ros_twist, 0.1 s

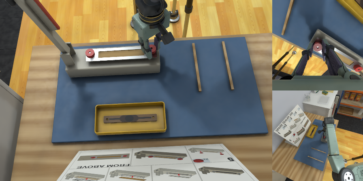R 673 -177 906, 1 0 -100, 40 -92 0, 26. Camera 1113 -260 1580, -42 2 -91, 16 98 -6

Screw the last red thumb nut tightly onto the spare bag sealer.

twist: {linear: {x: 0.000, y: 0.001, z: 0.000}, angular: {x: 0.00, y: 0.00, z: -2.03}}
gripper: {position: 0.021}
